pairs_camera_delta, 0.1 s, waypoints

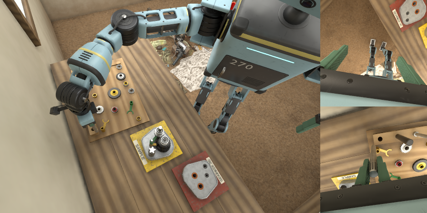R -292 63 719, -9 47 88, -47 -80 38, 17. L 475 88 506, -9 47 88, -94 -34 9, 110. Base. Camera 1624, 9 -47 -88

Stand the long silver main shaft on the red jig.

R: position x=+83 y=+44 z=-27 rotation rx=+0.2 ry=+0.6 rz=-0.5 grip=-17 | L: position x=+0 y=+0 z=+0 rotation rx=+0.0 ry=-0.1 rz=+0.1 | base forward=+0 left=+0 turn_left=+0.0
